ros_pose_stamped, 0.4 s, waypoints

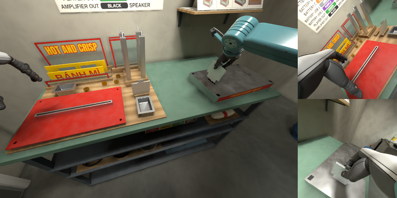R 709 -348 143, 36 12 -92, 35 -94 2, 1, tips 15 36 124, 20 52 125, 3 53 124. L 441 358 213, 0 0 -100, -100 0 0, 96, tips 15 12 123, 21 -106 124, 4 -106 125. Base. Head 0 45. Camera 213 0 403, 71 0 -70, 0 -100 0
right_pose: {position: {x: 0.7092, y: -0.3482, z: 0.1425}, orientation: {x: -0.965, y: -0.174, z: -0.194, w: 0.026}}
right_gripper: {position: 0.0013}
right_thumb: {thumb_x: 0.0149, thumb_y: 0.0360, thumb_z: 0.1237}
right_index: {index_x: 0.0199, index_y: 0.0520, index_z: 0.1249}
right_middle: {middle_x: 0.0035, middle_y: 0.0526, middle_z: 0.1244}
left_pose: {position: {x: 0.4412, y: 0.3582, z: 0.2130}, orientation: {x: 0.707, y: -0.707, z: -0.001, w: 0.000}}
left_gripper: {position: 0.0960}
left_thumb: {thumb_x: 0.0152, thumb_y: 0.0120, thumb_z: 0.1231}
left_index: {index_x: 0.0212, index_y: -0.1057, index_z: 0.1242}
left_middle: {middle_x: 0.0041, middle_y: -0.1062, middle_z: 0.1253}
base: {forward: 0.0000, left: 0.0000, turn_left: 0.000}
head: {pan: 0.001, tilt: 0.780}

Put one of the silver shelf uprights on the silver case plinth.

right_pose: {position: {x: 0.7093, y: -0.3562, z: 0.1425}, orientation: {x: -0.967, y: -0.158, z: -0.197, w: 0.031}}
right_gripper: {position: 0.0000}
right_thumb: {thumb_x: 0.0163, thumb_y: 0.0482, thumb_z: 0.1193}
right_index: {index_x: 0.0197, index_y: 0.0424, index_z: 0.1210}
right_middle: {middle_x: 0.0039, middle_y: 0.0484, middle_z: 0.1224}
left_pose: {position: {x: 0.4418, y: 0.3575, z: 0.2121}, orientation: {x: 0.707, y: -0.707, z: 0.000, w: 0.000}}
head: {pan: 0.003, tilt: 0.779}
